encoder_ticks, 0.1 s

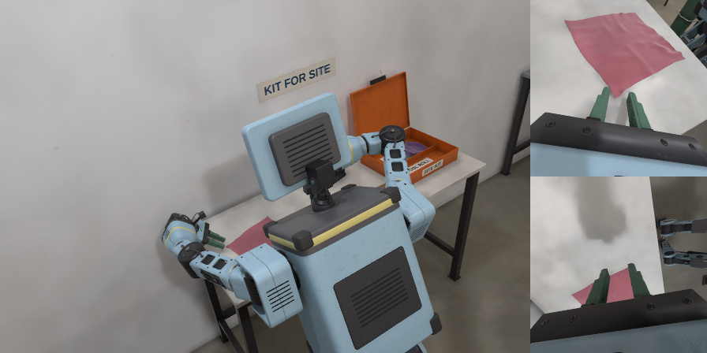R joints 133 44 -99 120 -79 86 -11, 422 -171 152, -1 0 -100, -100 6 1, 33. L joints 99 24 -75 34 -57 99 -110, 590 202 31, -38 -69 -62, -88 48 0, 30. Torso joints 400. Base. Camera -680 534 1213, 75 -34 -56, -49 -86 -13
3563,2545,917,3419,1151,3023,1919,33,3174,2325,1196,2435,1402,3177,796,30,400,0,0,2048

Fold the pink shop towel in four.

3563,2546,917,3418,1151,3023,1919,33,3176,2320,1195,2424,1401,3181,792,30,400,0,0,2048
